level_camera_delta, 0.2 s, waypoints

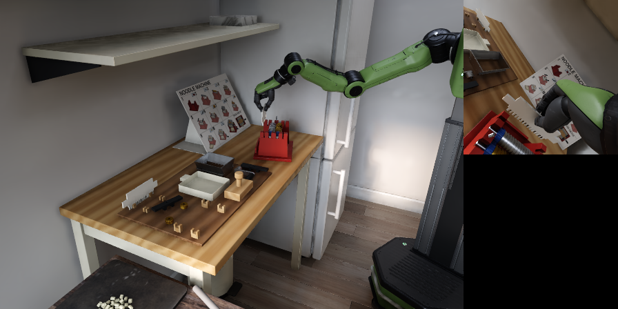R 131 443 1444, 0 98 21, -99 -4 15, 0, tips 14 39 124, 23 52 125, 6 52 125, -10 43 56. Base. Camera 1467, 0 41 91, 100 0 0

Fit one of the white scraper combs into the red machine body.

R515515523505501504501t503526488i498489496m499485491r500499500 B500500500
